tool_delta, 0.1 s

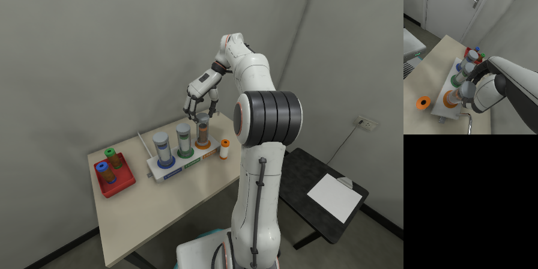R 4 395 565, 0 100 0, -90 0 -43, 52, tips 22 29 177, 34 102 178, 9 103 178, -14 60 80, -31 60 73. Camera 609, 0 67 74, 100 0 0

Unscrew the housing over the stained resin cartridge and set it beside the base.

R501499489500500500485t503540489i498481495m499481493r500500500l501500500
